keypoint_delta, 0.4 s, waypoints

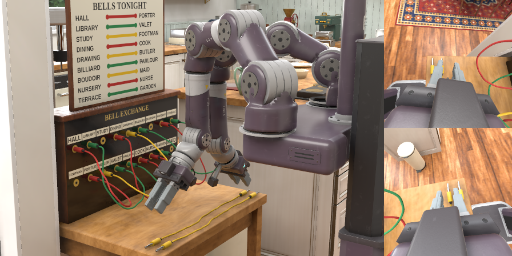R 167 590 1829, 40 70 59, 82 0 -57, 27. L -92 544 1464, -49 70 -53, -73 1 69, 27. Base. Camera 646, 0 22 97, 100 -1 0

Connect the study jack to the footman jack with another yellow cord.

R499499500500501500500501500 L493543500520501476530500489 B500500500
